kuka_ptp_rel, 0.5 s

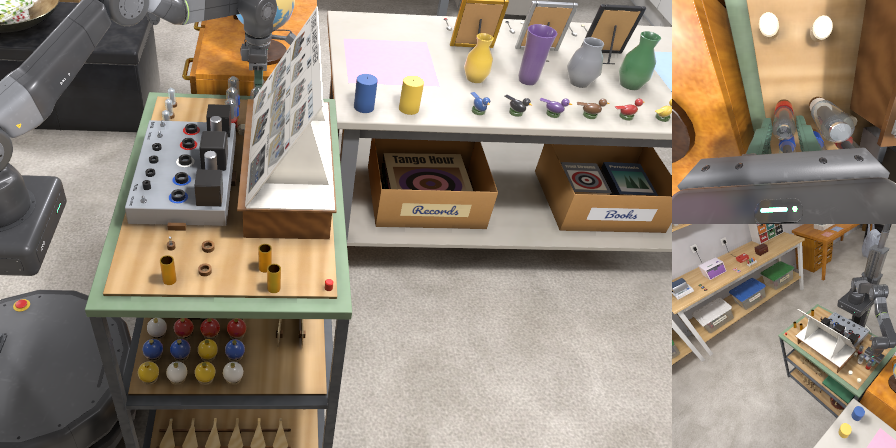R joints -46 69 30 0 82 45, 620 479 85, 0 0 -100, 2 -100 0, 35. Torso joints 429. Base. Camera 713 -1134 1068, 7 73 -68, 100 -3 7

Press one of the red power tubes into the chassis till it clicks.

PTP_REL {A1 0.02, A2 -1.09, A3 -1.43, A4 0.00, A5 2.51, A6 -0.02}
GRIP(15.5)
